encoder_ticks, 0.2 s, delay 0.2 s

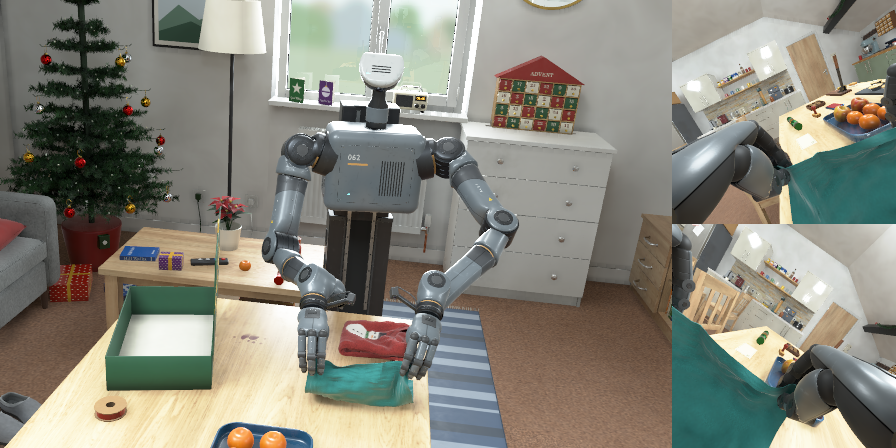R joints 21 13 -19 84 -19 -44 48, 735 -187 106, 44 1 -90, 89 -15 43, 0, tips 14 46 121, 24 55 124, 6 58 125, -13 51 121. L joints 56 34 -74 73 -2 -30 98, 762 8 121, 37 -30 -88, -91 8 -41, 0, tips 14 -47 120, 24 -54 124, 6 -55 124, -13 -49 121. Torso joints 664. Base. Camera 2046 -319 917, -94 11 -34, 9 99 7
2284,2191,1835,3000,1833,1544,2589,0,14,46,121,24,55,124,6,58,125,-13,51,121,2686,2438,1203,2874,2026,1710,3167,0,14,-47,120,24,-54,124,6,-55,124,-13,-49,121,664,0,0,2048

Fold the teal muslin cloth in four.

2238,2190,1821,3026,1787,1566,2626,0,21,68,110,23,39,117,6,47,120,-13,51,121,2644,2451,1215,2917,1972,1681,3182,0,20,-67,109,23,-38,117,6,-46,120,-13,-50,121,663,0,0,2048
